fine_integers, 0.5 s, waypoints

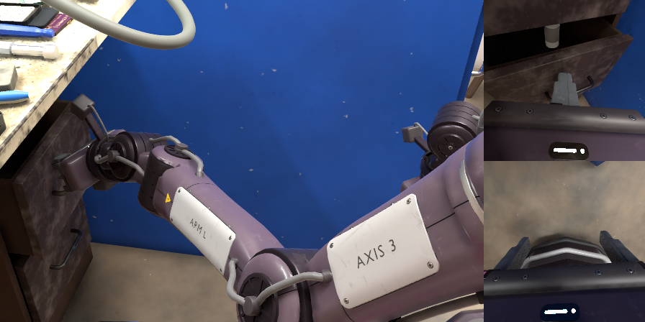R 355 -85 321, 3 -3 -100, -19 -98 3, 110. L 756 339 407, 85 26 -46, 29 -96 0, 0. Camera 3 536 967, 64 -47 -61, -59 -81 1
35490,-8540,32122,30954,-2947,523,11000,75644,33854,40690,-25331,-3763,-15459,0

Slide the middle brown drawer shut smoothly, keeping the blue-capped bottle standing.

35484,-8553,32145,30986,-2870,483,11000,78146,36341,40668,-25482,-3720,-15324,0
